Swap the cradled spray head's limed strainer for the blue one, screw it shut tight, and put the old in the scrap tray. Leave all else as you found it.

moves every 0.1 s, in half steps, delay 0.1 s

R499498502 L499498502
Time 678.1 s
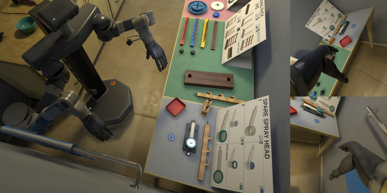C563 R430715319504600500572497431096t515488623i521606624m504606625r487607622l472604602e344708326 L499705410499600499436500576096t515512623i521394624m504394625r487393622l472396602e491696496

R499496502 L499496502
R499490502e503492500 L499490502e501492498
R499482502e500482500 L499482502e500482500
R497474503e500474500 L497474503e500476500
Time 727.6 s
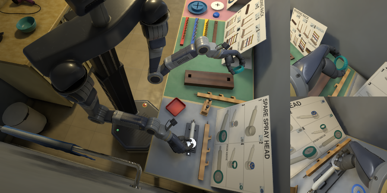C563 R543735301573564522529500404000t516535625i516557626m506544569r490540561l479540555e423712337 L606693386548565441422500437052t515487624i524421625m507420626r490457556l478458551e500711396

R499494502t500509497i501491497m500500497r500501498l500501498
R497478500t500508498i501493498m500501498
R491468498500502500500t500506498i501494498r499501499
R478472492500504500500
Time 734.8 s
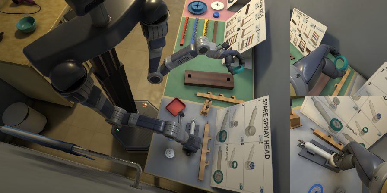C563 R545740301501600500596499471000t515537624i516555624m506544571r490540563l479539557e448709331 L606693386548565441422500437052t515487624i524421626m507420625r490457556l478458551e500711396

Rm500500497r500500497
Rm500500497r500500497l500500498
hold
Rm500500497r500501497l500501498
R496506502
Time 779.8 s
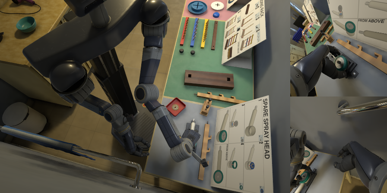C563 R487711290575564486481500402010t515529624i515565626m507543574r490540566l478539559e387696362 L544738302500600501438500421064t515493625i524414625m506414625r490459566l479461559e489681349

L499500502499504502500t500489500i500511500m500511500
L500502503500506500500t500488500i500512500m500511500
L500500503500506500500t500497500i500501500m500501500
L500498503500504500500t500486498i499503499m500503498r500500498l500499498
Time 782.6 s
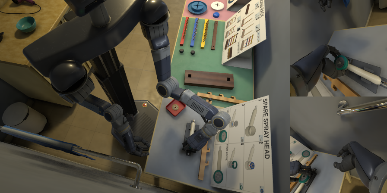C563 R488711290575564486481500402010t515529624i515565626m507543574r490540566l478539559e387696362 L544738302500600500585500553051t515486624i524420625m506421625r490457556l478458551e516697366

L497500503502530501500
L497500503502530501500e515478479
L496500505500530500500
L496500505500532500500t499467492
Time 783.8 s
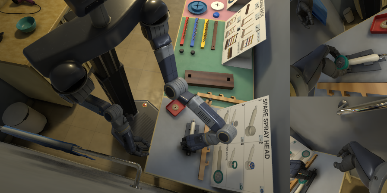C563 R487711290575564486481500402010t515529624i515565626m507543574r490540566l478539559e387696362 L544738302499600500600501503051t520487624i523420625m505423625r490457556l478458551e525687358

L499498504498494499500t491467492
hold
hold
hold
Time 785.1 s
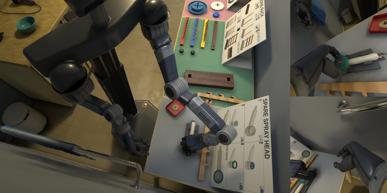C563 R488711290575564486481500402010t515529624i515565626m507543574r490540566l478539559e387696362 L544738302500600500600500501052t520488624i523419625m505422625r490457556l478458551e525687358

L500500503t499503500i500496500m500496500
Lt498507500i500492500m500492500r500501502l500501501
Lt496507500i501494500m501492500r500502504l500501504
Lt496504500i501497500r500501503l500501503
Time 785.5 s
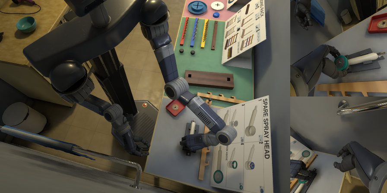C563 R487711290575564486481500402010t515529624i515565626m507543574r490540566l478539559e387696362 L544738303500600501600500499059t520491624i523416626m505419625r490457556l478458551e525686357

Lt497500500i501500500r500501506l501501505
Lr500501505l500500503
L499486502t499499500l500500503
L497466503r500500502l500500502
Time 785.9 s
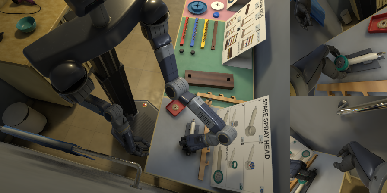C563 R487711290575564486481500402010t515529624i515565626m507543574r490540566l478539559e387696362 L544738302500600501600500499069t516495624i524411625m506412625r490459563l478460557e525686357

L496450507492492501500r500500502
L496444515482476503500e480536527
L492448525472462505500e475558555
L489458532461452509500l501501501e460568571
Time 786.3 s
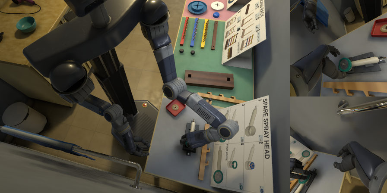C563 R487711289575564486482500402010t515529624i515565626m507543574r490540566l478539559e387696362 L543729303499600494600501507069t515495624i524411625m506411625r490460566l478460558e523690360

L488468537455446510500
L486470535454442511500
L486470535454440511500
L488472534453440510500
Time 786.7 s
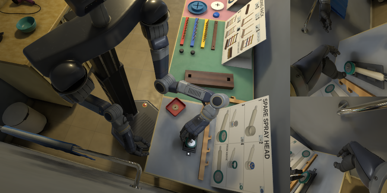C563 R488710290575564486482500402010t515529624i515565626m507543574r490540566l478539559e387696362 L541720309501593463589516542069t515495624i524411625m506411625r490460566l479461559e511704377

L488472534453442510500
L487472531455446510500
L490476525462456508500
L492482519472466505500
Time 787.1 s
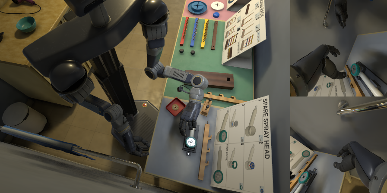C563 R487711290575564486482500402010t515529624i515565626m507543574r490540566l478539559e388696362 L539714315517577438563540567069t515495624i524411625m506411625r490460566l479461559e498712410

L495488512482478503500
L498496506490490502500
hold
hold
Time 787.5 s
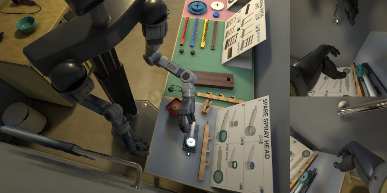C563 R488710290575564486482500402010t515529624i515565626m507543574r490540566l478539559e388696362 L538711317526568431550552570069t515495624i524411625m506411625r490460566l479461559e497710428

hold
hold
hold
hold
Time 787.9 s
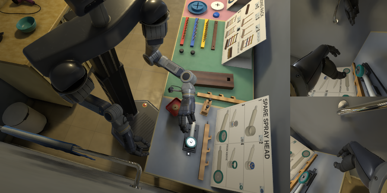C563 R488711290575564486481500402010t515529624i515565626m507543574r490540566l478539559e388696362 L538711317526568431549552570069t515495624i524411625m506411625r490460566l479461559e497710428

hold
hold
hold
hold
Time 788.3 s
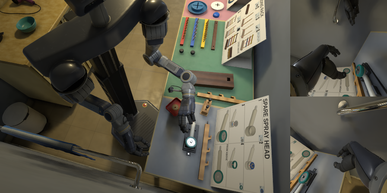C563 R488711290575564486481500402010t515529624i515565626m507543574r490540566l478539559e388696362 L538711317526568431549552570069t515495624i524411625m506411625r490460566l479461559e497710428

done
